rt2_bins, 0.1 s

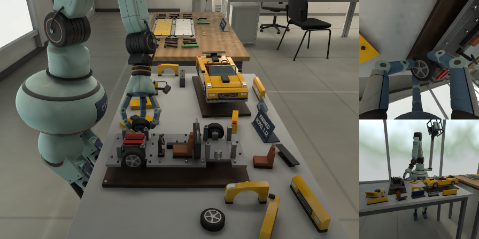R 259 -287 78, 1 -51 -86, 1 -86 51, 42, tips 0 -19 141, 33 8 145, -33 9 145. Base. Camera 396 -1085 550, -2 87 -49, 100 2 0

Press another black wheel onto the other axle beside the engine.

0 128 128 127 128 128 128 206 128 128 128 128 128 128 128 128 128 128 128 128
